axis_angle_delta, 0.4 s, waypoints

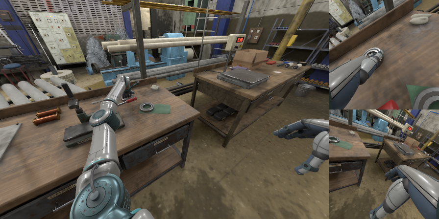R 473 -51 241, -9 21 -97, 90 43 0, 93, tips 15 -10 122, 21 103 119, 4 105 123, -13 105 119, -28 101 98. L 474 777 26, 14 -24 -96, -26 -95 19, 26, tips 56 -104 74, 27 -140 92, 4 -149 97, -18 -142 93, -40 -120 81. Camera 112 62 500, 57 57 -59, 70 -71 0

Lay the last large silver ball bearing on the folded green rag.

right position: 0.0 0.0 0.0
left position: 0.1 0.1 -0.6; rotation: 0.42 -0.63 0.65 0.1; thumb: 0.0 0.0 0.0; index: 0.0 0.1 0.0; middle: 0.0 0.0 0.0; ring: 0.0 0.0 -0.1
